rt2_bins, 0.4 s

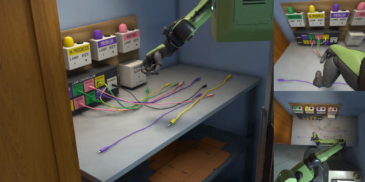R 342 -285 1036, 33 46 -83, 65 -75 -16, 16, tips 17 25 106, 17 69 108, 7 43 74, -10 41 66. Base. Camera 264 970 1455, 9 -93 -36, -100 -8 -6

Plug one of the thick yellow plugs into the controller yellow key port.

0 91 115 68 111 143 163 213 128 128 128 128 128 128 128 128 128 128 128 128 128 128 128
